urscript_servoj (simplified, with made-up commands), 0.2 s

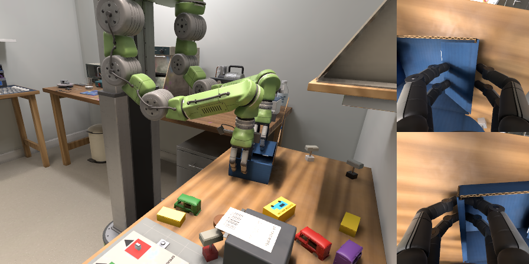R joints -14 -4 44 69 129 138 44, 492 -88 818, -1 3 -100, -13 99 3, 3, tips 18 -12 145, 18 7 145, -18 8 145, -18 -11 146. L joints -8 -11 51 69 138 136 59, 489 106 833, 3 -15 -99, -16 97 -15, 47, tips 19 31 147, 18 -32 147, -18 -31 147, -18 31 147. Torso joints 697. Base. Camera 732 -762 1199, -49 80 -34, 85 53 3
right: servoj([-0.2460, -0.0721, 0.7635, 1.1989, 2.2472, 2.4166, 0.7733])
right: rq_move(249)
right: set_thumb([0.018, -0.012, 0.145])
right: set_index([0.018, 0.007, 0.145])
right: set_middle([-0.018, 0.008, 0.145])
right: set_ring([-0.018, -0.011, 0.146])
left: servoj([-0.1325, -0.1914, 0.8968, 1.2098, 2.4061, 2.3711, 1.0290])
left: rq_move(160)
left: set_thumb([0.019, 0.031, 0.147])
left: set_index([0.018, -0.032, 0.147])
left: set_middle([-0.018, -0.031, 0.147])
left: set_ring([-0.018, 0.031, 0.147])
set_torso([0.697])
set_base([0.000, 0.000, 0.0000])

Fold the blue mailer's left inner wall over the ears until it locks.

right: servoj([-0.2463, -0.0712, 0.7647, 1.1969, 2.2458, 2.4185, 0.7708])
right: rq_move(255)
right: set_thumb([0.019, 0.012, 0.131])
right: set_index([0.019, -0.023, 0.127])
right: set_middle([-0.017, -0.022, 0.127])
right: set_ring([-0.018, 0.029, 0.117])
left: servoj([-0.1978, -0.1586, 0.8798, 1.1516, 2.2981, 2.3598, 1.0654])
left: rq_move(162)
left: set_middle([-0.018, -0.033, 0.147])
